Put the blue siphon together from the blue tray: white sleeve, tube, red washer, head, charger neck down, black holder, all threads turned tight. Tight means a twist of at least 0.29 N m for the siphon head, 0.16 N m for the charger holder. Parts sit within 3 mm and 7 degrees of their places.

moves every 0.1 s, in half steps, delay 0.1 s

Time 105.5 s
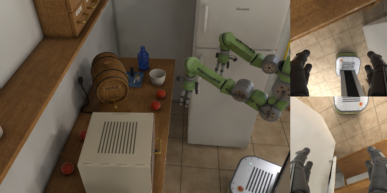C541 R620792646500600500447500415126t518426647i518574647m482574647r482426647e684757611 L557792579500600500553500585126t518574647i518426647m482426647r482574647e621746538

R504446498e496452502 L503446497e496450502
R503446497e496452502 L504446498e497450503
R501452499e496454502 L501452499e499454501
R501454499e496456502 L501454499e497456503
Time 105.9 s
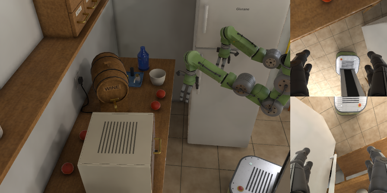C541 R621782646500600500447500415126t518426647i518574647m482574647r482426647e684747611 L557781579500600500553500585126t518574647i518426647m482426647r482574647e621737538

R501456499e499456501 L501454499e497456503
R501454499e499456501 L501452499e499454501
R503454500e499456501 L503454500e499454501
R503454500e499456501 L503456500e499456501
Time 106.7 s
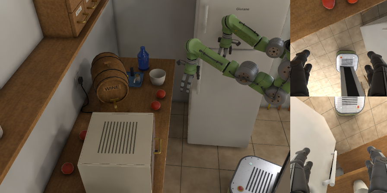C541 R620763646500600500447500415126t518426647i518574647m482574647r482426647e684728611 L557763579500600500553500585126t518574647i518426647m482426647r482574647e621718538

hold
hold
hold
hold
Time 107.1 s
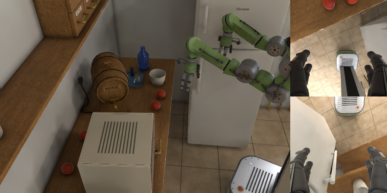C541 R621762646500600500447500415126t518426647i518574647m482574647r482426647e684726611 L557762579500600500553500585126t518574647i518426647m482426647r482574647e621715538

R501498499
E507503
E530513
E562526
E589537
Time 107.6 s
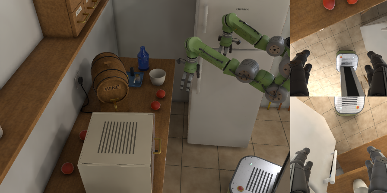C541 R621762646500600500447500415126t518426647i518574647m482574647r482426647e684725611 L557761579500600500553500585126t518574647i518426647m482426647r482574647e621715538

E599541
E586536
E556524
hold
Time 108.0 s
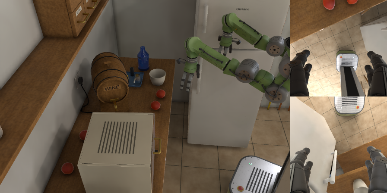C541 R620762646500600500447500415126t518426647i518574647m482574647r482426647e684725611 L557761579500600500553500585126t518574647i518426647m482426647r482574647e621715538

hold
hold
hold
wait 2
R505506496505496513500t500503500i500497500m500497500r500503500e496502501 L504508475500486500500t500497500i500504500m500504500r500496500e505522490
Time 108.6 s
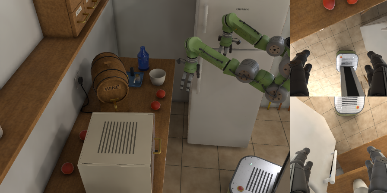C541 R620762646500600500447500415126t518426647i518574647m482574647r482426647e684725611 L557761579500600500553500585126t518574647i518426647m482426647r482574647e621715538

R508514493510494526500t500509500i500491500m500491500r500509500 L508518450500472500500t500491500i500509500m500509500r500491500
R512520491512492534500t500512500i500488500m500488500r500512500 L510524435500464500500t500488500i500512500m500512500r500488500
R515520488513492536500t500503501i500496501m500496501r500504501 L513524429500462500500t500497501i500504501m500504501r500496501
R514518491513492536500t500511502i500483503m500483503r500517503 L510524428500460500500t500489502i500518503m500518503r500482503
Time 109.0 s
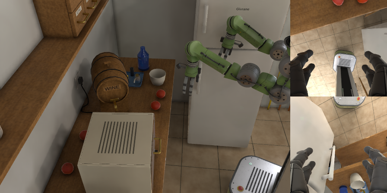C541 R621765645486599505451497413114t518435647i518565647m482565647r482435647e692733607 L558765572500600500538500592114t518565647i518435647m482435647r482565647e623720533

R510520492515490535500t500499499i500498499m500498499r500502499 L507526431500460500500t500501500i500502500m500502500r500498500
R510520492515490535500t500499498 L506526434498462501500t500500498
R511520490515492537500t500497499i500504499m500504499r500496499 L508526433498462501500t500502498i500496498m500496498r500504498
R513518489515492537500t500512501i500483501m500483501r500517501 L510524433498460501500t500488501i500517500m500517500r500483500
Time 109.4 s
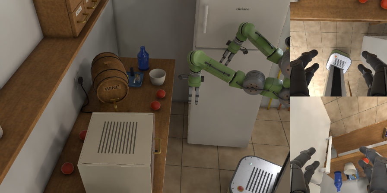C541 R622769644461591512458494409105t518438647i518558647m482558647r482442647e705747600 L559770557500600501511500599105t518562647i518442648m482442648r482558648e628726526

R514516486517492536500t500502500i500501500m500501500r500499500 L511524430499460498500t500499500i500499499m500499499r500501499
R516516486517494536500 L509524431499462498500
R514516484517494536500 L509526431500462500500
R514518486517494534500 L508526433498460501500
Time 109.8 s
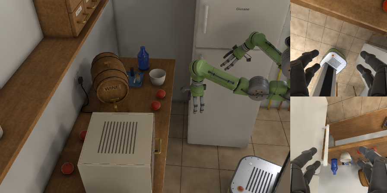C541 R624772642438576520464495407100t518441647i518557648m482557648r482443648e722755590 L561775543500600500482500598100t518559647i518444647m482444647r482556647e633731520

R512518487517494534500i500502499m500502499r500498499 L508526433498460501500
R512516487516494532500 L508524433498462501500i500499500m500499500
R511512490515494529500e532496471 L509524431500462500500e512534481
R509506495509496518500 L509524431500460500500
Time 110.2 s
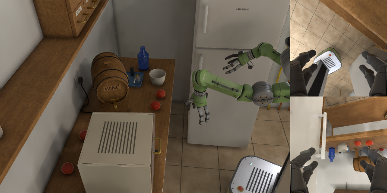C541 R626776639422557524469498405106t518439647i518561647m482561647r482439647e736757579 L562781529500600500455500590105t518561647i518440647m482440647r482560646e637735516

L510526433499460498500
L508524433497462499500
L508526433498462501500
L510526433498462501500
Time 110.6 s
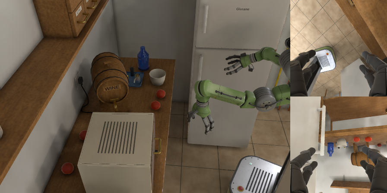C541 R627776638417550525471500404106t518439647i518561646m482561646r482439646e738757575 L564786515500600500432500573106t518561647i518439647m482439647r482560646e639741512

L510524433500460500500
L507522438500464500500
L507518449498470501500
L506510470498482501500
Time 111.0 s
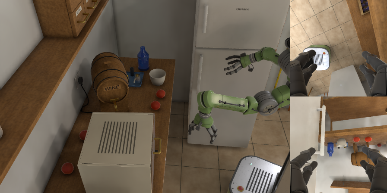C541 R627776638417550525471500404106t518439647i518561646m482561646r482439646e738757575 L565792501500600501414500552106t518561647i518439647m482439647r482560646e640745509

hold
L502500499
hold
hold
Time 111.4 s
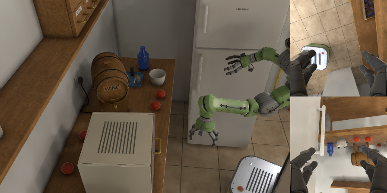C541 R627776638417550525471500404106t518439647i518561646m482561646r482439646e738757575 L566793497500600500411500545106t518561647i518439647m482439647r482560646e640746508

hold
hold
R504498501 L503496501
hold
hold
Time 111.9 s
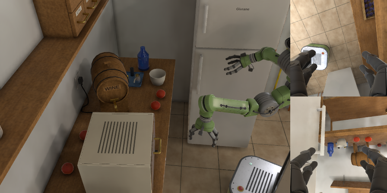C541 R627776638417550525471500404106t518439647i518561646m482561646r482439646e738757575 L566793497500600500411500545106t518561647i518439647m482439647r482560646e640746509

hold
B502499502
B508498509
B516496520
R497502503 B525494531
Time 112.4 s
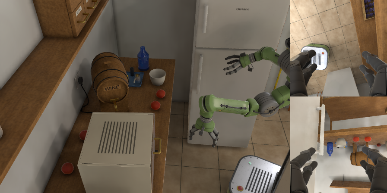C541 R625776638417550524473500404106t518439647i518561646m482561646r482439646e737757576 L566793496500600500410500543106t518561647i518439647m482439647r482560646e640746509

B534491541
B541489549
B548488557
B554488564
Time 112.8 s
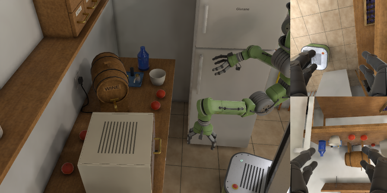C541 R603776638414550513485500401106t518439647i518561646m482561646r482439646e724757589 L562793490500600500405500532106t518561647i518439647m482439647r482560646e635746511

B558487569
B561487574
B562486576
B564486577
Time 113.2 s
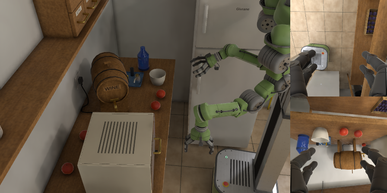C541 R567776633414550495505500400106t518439647i518561646m482561646r482439646e697757608 L557793479500600500401500512106t518561647i518439647m482439647r482560646e625746515

B563486575
B561487573
B557487569
B553488564
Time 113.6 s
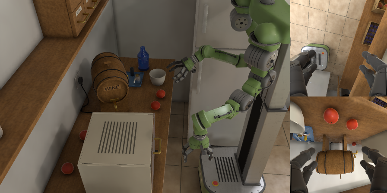C541 R531777619417550477526500404106t518439647i518561646m482561646r482439646e663757623 L554793467500600500400500491106t518561647i518439647m482439647r482560646e613746516

B548489558
B541490550
B533492540
B525494530
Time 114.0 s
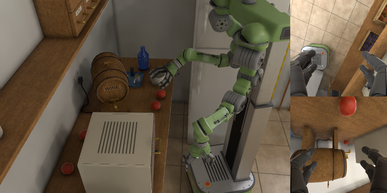C541 R506777604422550464542500409106t518439647i518561646m482561646r482439646e635757629 L554793457500600500403500475106t518561647i518439647m482439647r482560646e604746515

L506498500 B517495520
B508497510
hold
hold
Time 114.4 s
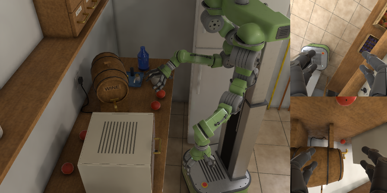C541 R499777598423550460546500411106t518439647i518561646m482561646r482439646e624756631 L554793454500600500405500470106t518561647i518439647m482439647r482560646e600746515

hold
hold
hold
hold
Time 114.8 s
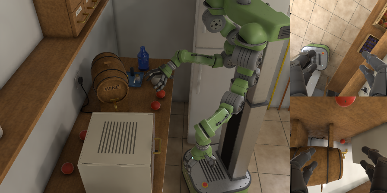C541 R501776598423550460546500411106t518439647i518561646m482561646r482439646e624757630 L555793454500600500405500470106t518561647i518439647m482439647r482560646e600746515

hold
hold
hold
hold
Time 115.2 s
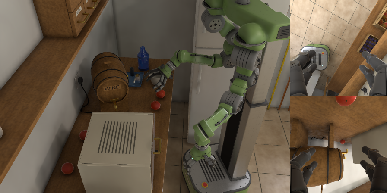C541 R500776598423550460546500411106t518439647i518561646m482561646r482439646e624757630 L554793454500600500405500470106t518561647i518439647m482439647r482560646e600746515

Re498508499
hold
hold
hold
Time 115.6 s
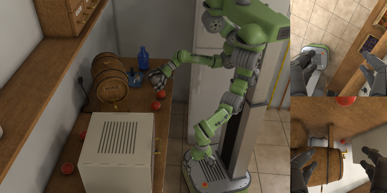C541 R500776598423550460546500411106t518439647i518561646m482561646r482439646e624758630 L554793454500600500405500470106t518561647i518439647m482439647r482560646e600746515

hold
R500466515501512498500
R498436534502522496500
R502500501500500500500
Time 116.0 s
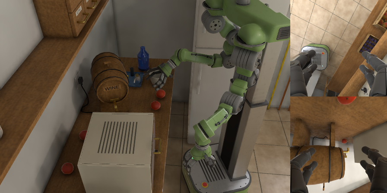C541 R500772600422551464541500409106t518439647i518561646m482561646r482439646e624757631 L554793454500600500405500470106t518561647i518439647m482439647r482560646e600746515

hold
R502524490
hold
hold
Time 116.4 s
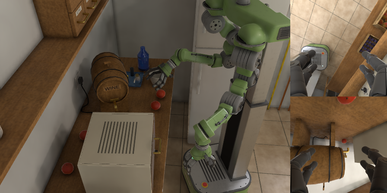C541 R500774599422551462544500410106t518439647i518561646m482561646r482439646e624757631 L554793454500600500405500470106t518561647i518439647m482439647r482560646e600746515

hold
B497504500
B488514500
B478526500
B471534501
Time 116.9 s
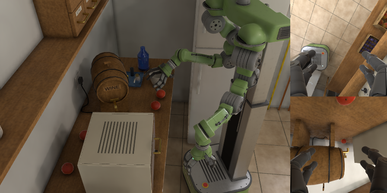C541 R501775599423551462544499410106t518439647i518561646m482561646r482439646e626757629 L555793453500600499405500470106t518561647i518439647m482439647r482560646e602746513

B470536501
B474530501
B484518500
hold
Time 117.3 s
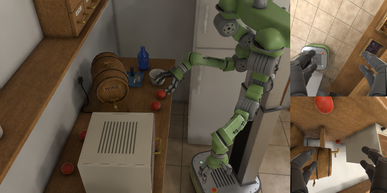C541 R518773585422550462544500410106t518439647i518561646m482561646r482439646e640757618 L573793441499600500405499470106t518561647i518439647m482439647r482560646e617746502

hold
hold
hold
hold
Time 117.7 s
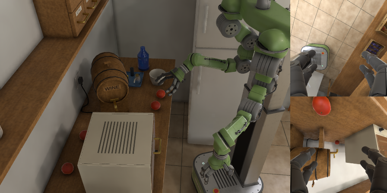C541 R517775587423551462544499410106t518439647i518561646m482561646r482439646e641757617 L572793442500600499405500470106t518561647i518439647m482439647r482560646e618746501

hold
hold
hold
hold
